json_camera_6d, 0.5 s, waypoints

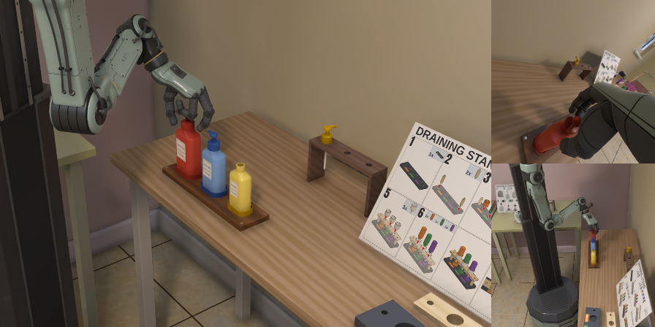R -148 -108 1856, -1 87 49, 96 15 -25, 56, tips 19 18 149, 31 93 150, 8 94 150, -13 49 77. Base. Camera 983, 2 -87 -49
{"arm": {"position": [-0.148, -0.108, 1.856], "rotation": [0.290, -0.464, 0.837, 0.957, 0.151, -0.248], "gripper": 0.056, "thumb": [0.019, 0.018, 0.149], "index": [0.031, 0.093, 0.150], "middle": [0.008, 0.094, 0.150], "ring": [-0.013, 0.049, 0.077]}, "base": [0.000, 0.000, 0.000]}

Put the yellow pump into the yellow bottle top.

{"arm": {"position": [-0.147, -0.124, 1.847], "rotation": [0.298, -0.463, 0.835, 0.954, 0.155, -0.255], "gripper": 0.056, "thumb": [0.019, 0.018, 0.148], "index": [0.031, 0.094, 0.150], "middle": [0.009, 0.093, 0.150], "ring": [-0.013, 0.048, 0.079]}, "base": [0.000, 0.000, 0.000]}
